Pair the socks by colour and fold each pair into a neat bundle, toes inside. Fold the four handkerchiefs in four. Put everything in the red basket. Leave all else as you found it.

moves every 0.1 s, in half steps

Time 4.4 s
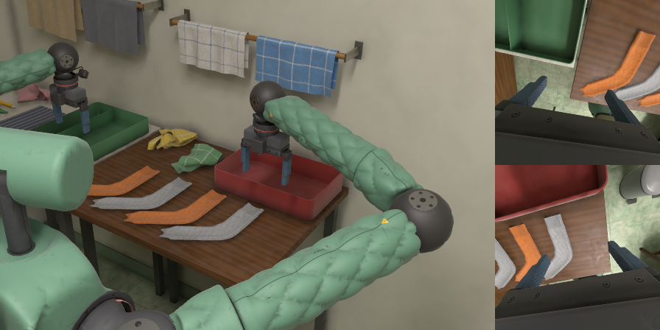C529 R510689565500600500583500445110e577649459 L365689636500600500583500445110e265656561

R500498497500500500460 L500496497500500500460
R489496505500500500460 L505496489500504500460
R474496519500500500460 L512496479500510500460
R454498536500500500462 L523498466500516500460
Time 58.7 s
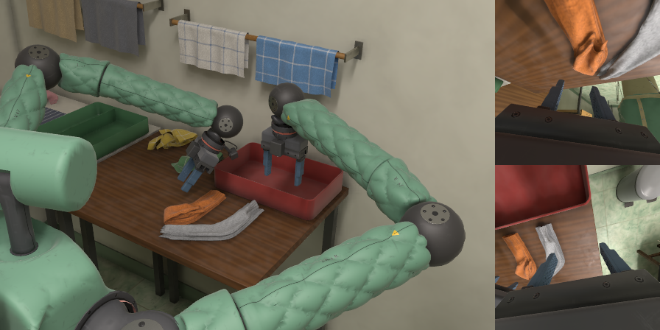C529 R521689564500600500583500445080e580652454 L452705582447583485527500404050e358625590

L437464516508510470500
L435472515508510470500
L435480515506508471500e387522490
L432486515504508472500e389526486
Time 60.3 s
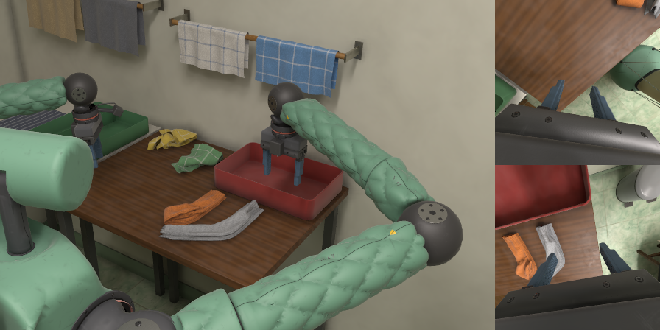C529 R521689564500600500583500445080e580653454 L392697596509600500501500400050e266658562

hold
hold
hold
hold
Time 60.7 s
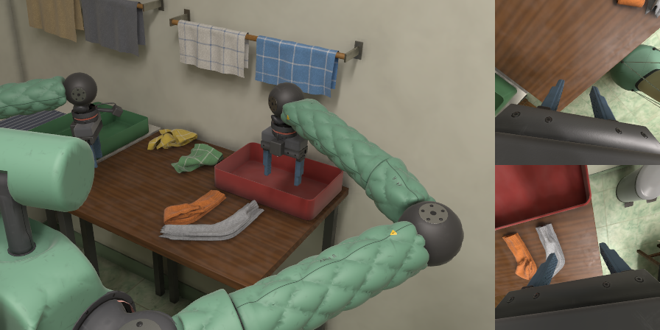C529 R521689564500600500583500445080e580653454 L392697596509600500501500400050e266658562

hold
L502496496
hold
hold
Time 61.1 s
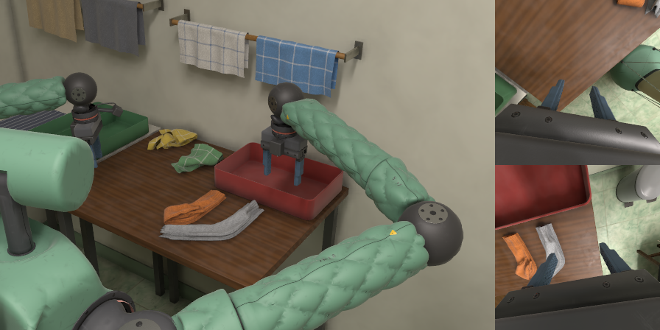C529 R521689564500600500583500445080e580653454 L392696596509600500501500400050e266658562

hold
R483498510
R463500524
R442506539498500501500 L500496497
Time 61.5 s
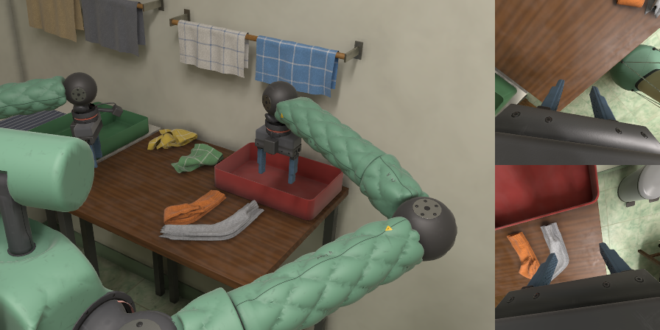C529 R516690568500600500583500445080e578652458 L392696596509600500501500400050e266658562

R429510549497500502500
R424514552e453502581
R427516553498500501500
R432520549
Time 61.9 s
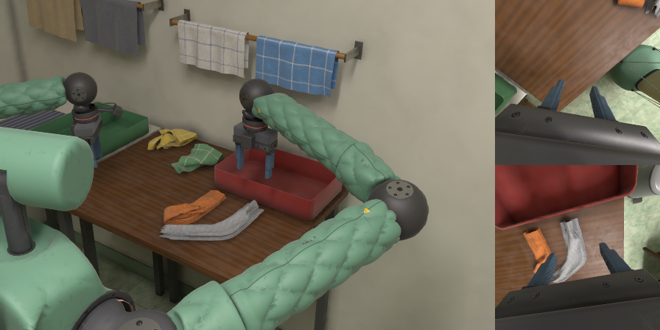C529 R501693579499600498583500445080e570652472 L392696596509600500501500400050e266658562

R434526548500500503500
R440528546500500503500
R443530544497500502500
R447530543
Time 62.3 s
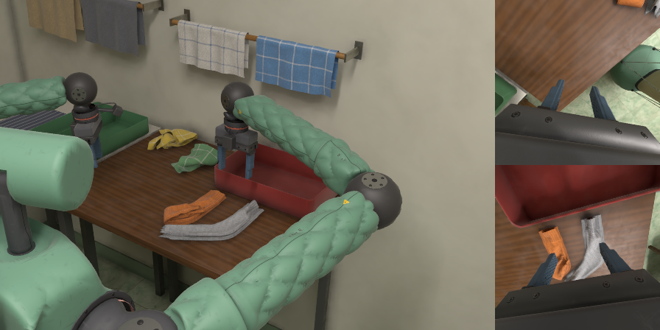C529 R488700589497600495583500445080e561655485 L392696596508600500501500400050e266658562

R449534542497500502500
R450542544498500504500e449530559
R451552545496500505500e446532559
R462556540495500504500
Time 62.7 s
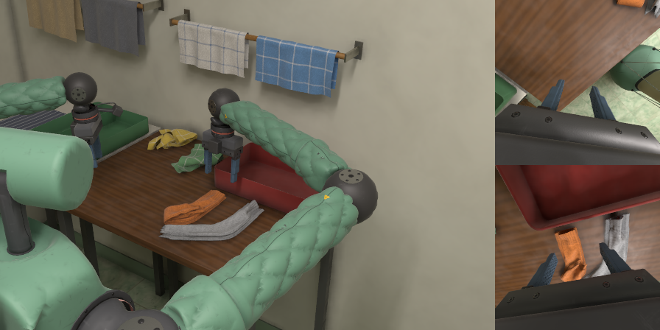C529 R479708598495600493583500445080e552660496 L392696596509600500501500400050e266658562

R469558532495500504500
R482554520497500502500
R493548507
R499544498
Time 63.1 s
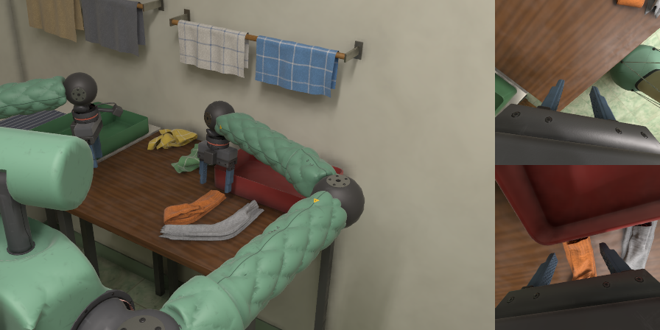C529 R475720603494599490583500445080e547666501 L392696596509600500501500400050e267658562

R500540497501500502500
R502530499
R502522499
R499510498
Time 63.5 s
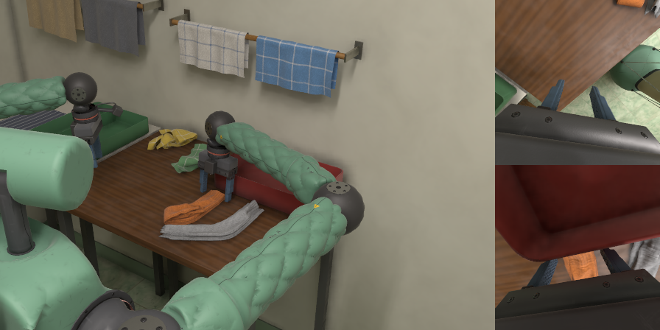C529 R475728603493599490583500445080e547671501 L392696596509600500501500400050e266658562

hold
hold
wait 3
R500498497
R500500497
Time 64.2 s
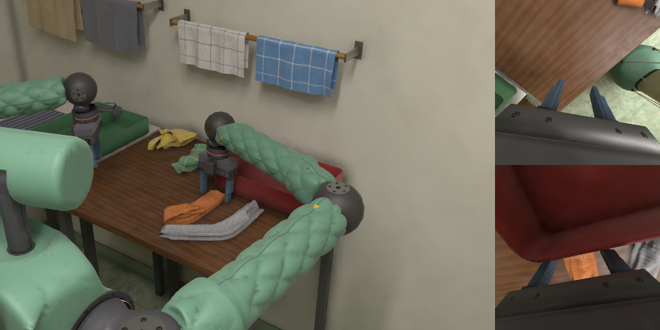C529 R475728603493599490583500445080e547671501 L392696596509600500501500400050e266658562

R500502497
R500502497
R500502497
hold
R500502497
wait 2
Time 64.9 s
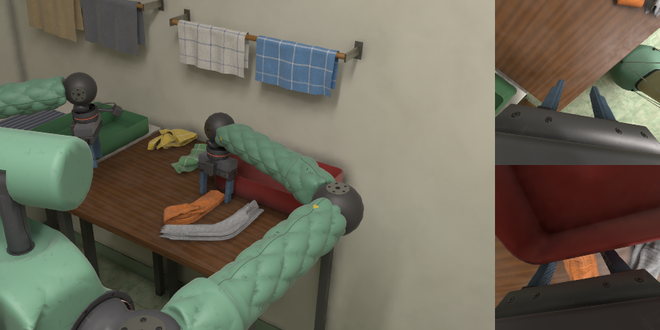C529 R475729603494599490583500445080e547671501 L392696596509600500501500400050e266658562

R500502497500500500493
hold
R500500497500500500493
R500500497500500500493
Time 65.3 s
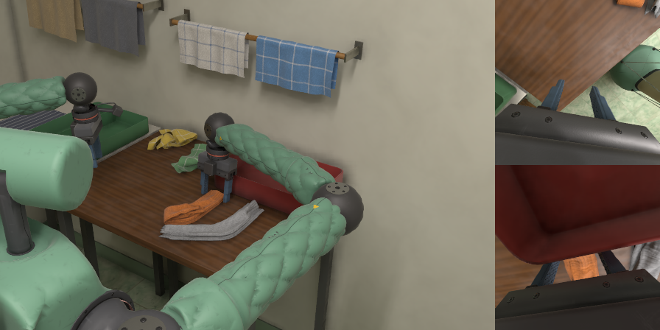C529 R475729603494599490583500445068e547671501 L392696596509600500501500400050e267658562

R500500497500500500493
R500500497500500500493
R502500496500500500493
R502500496500500500493
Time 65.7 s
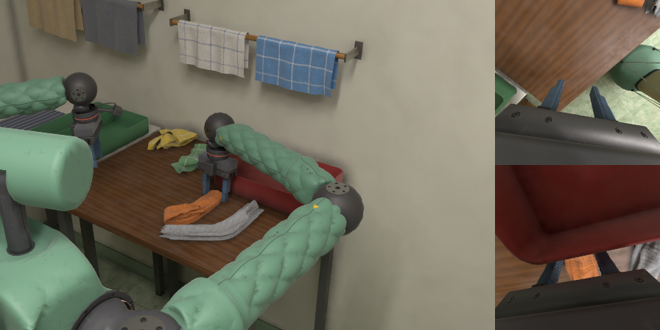C529 R475729603494599490583500445055e547671501 L392696596509600500501500400050e267658562

R500500497500500500493
R500500497500500500493
R500502497500500500493
R500500497500500500493
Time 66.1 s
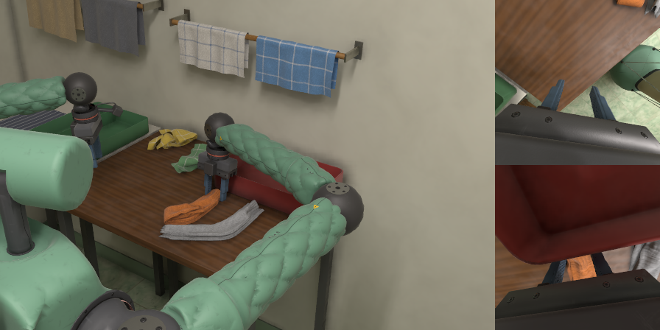C529 R475729603494599490583500445042e547671501 L392696596509600500501500400050e266658562

R500500497500500500493
R500500497498500501493
R500502497500500500493
R500500497500500500493
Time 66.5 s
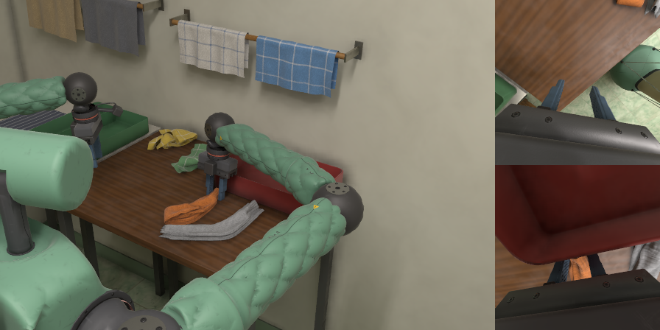C529 R475729603494599490583500445029e547671501 L392696596509600500501500400050e267658562

R500500497500500500493
R502500496500500500493
hold
R500500497500500500493
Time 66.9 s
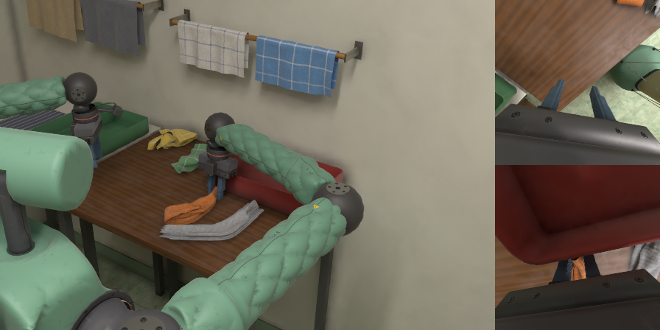C529 R475729603494599490583500445016e547671501 L392696596509600500501500400050e266658562

hold
R500500497500500500494
hold
R500502497500500500496
